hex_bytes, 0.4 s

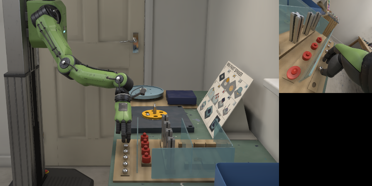R -45 570 1414, 0 100 0, 1 0 -100, 27, tips 15 26 124, 23 68 125, 6 68 125, -10 40 66. Base. Camera 627, 0 27 96, 100 -1 0

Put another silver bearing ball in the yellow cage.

7FC7E79467FF7FE757B7A800800800800800800800800800800800800800800800
